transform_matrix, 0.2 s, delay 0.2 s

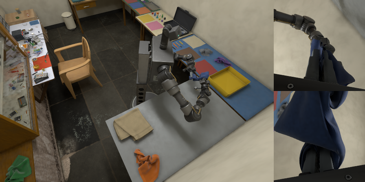R 506 -52 1031, 12 99 7, -73 4 68, 4. L 408 -28 976, -12 -99 0, 77 -9 -63, 4. Base. Camera -115 -977 2038, -3 56 -83, 100 7 1
right matrix: -0.675 -0.729 0.117 0.506 0.128 0.041 0.991 -0.052 -0.727 0.683 0.066 1.031; gripper: 0.004
left matrix: -0.631 0.767 -0.116 0.408 0.073 -0.090 -0.993 -0.028 -0.773 -0.635 0.001 0.976; gripper: 0.004
base: 0.000 0.000 0.000

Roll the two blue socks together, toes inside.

right matrix: -0.856 -0.504 0.114 0.506 0.132 0.001 0.991 -0.052 -0.500 0.863 0.065 1.031
left matrix: -0.574 0.811 -0.116 0.415 0.070 -0.093 -0.993 -0.029 -0.816 -0.578 -0.003 0.965
